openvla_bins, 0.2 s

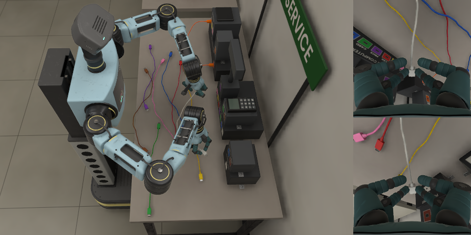R 105 139 1285, 16 68 71, 78 -53 34, 17, tips 19 -17 109, 19 17 109, -19 14 130, -19 -13 129. L 98 -135 1416, 15 34 93, -78 -54 32, 17, tips 19 17 109, 19 -16 109, -19 -14 130, -19 13 129. Base. Camera 1270, 1 -53 -85

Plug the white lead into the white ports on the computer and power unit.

129 144 128 128 105 91 40 128 128 128 128 128 128 128 128 128 128 128 128 129 167 113 127 151 163 39 128 128 128 128 128 128 128 128 128 128 128 128 128 128 128
